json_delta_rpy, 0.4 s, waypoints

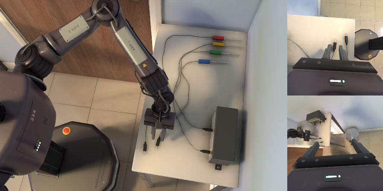R 415 -262 312, 57 38 -73, 13 -92 -37, 110. L 512 101 49, -1 -51 -86, -100 2 0, 25. Base. Camera 590 -180 1220, -13 35 -93, 98 18 -7

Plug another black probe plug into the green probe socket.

{"right": {"position": {"x": 0.1, "y": -0.1, "z": 0.1}, "rotation": {"roll": 0.0, "pitch": -0.1, "yaw": 0.0}}, "left": {"position": {"x": 0.1, "y": -8.0, "z": -32.5}, "rotation": {"roll": 0.1, "pitch": 0.1, "yaw": -4.1}}, "base": {"forward": -0.1, "left": 0.0, "turn_left": 0.0}}
